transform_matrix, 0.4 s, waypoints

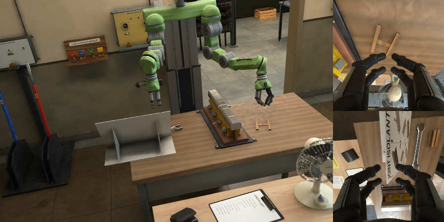R 694 -310 323, -1 0 -100, -100 3 1, 33, tips 18 -25 146, 18 25 147, -18 25 147, -18 -25 147. L 600 371 139, 34 0 -94, -1 100 0, 11, tips 18 14 147, 18 -14 147, -18 -14 146, -18 14 147. Base. Camera 2200 -404 1099, -87 9 -48, 16 98 -12
right matrix: -0.031 -1.000 -0.005 0.694 -1.000 0.031 0.004 -0.310 -0.004 0.005 -1.000 0.323; gripper: 0.033; thumb: 0.018 -0.025 0.146; index: 0.018 0.025 0.147; middle: -0.018 0.025 0.147; ring: -0.018 -0.025 0.147
left matrix: -0.941 -0.010 0.339 0.600 -0.010 1.000 0.004 0.371 -0.339 0.000 -0.941 0.139; gripper: 0.011; thumb: 0.018 0.014 0.147; index: 0.018 -0.014 0.147; middle: -0.018 -0.014 0.146; ring: -0.018 0.014 0.147
base: 0.000 0.000 0.000

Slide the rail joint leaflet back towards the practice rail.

right matrix: -0.031 -1.000 0.000 0.693 -1.000 0.031 0.005 -0.313 -0.004 0.000 -1.000 0.318
left matrix: -0.939 -0.011 0.343 0.596 -0.010 1.000 0.004 0.371 -0.343 0.000 -0.939 0.142; ring: -0.018 0.013 0.147
